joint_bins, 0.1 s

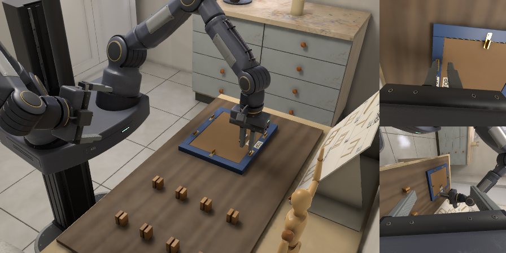R joints 23 11 7 103 36 87 -30, 374 -173 294, -10 88 -47, -6 47 88, 110. L joints 0 47 1 77 -24 59 111, 568 209 70, 0 -1 -100, -99 -12 0, 18. Torso joints 530. Base. Camera 1031 -652 794, -52 64 -56, 78 63 1

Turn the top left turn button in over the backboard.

128 128 128 128 128 128 128 255 128 128 128 127 128 128 127 42 128 128 128 128
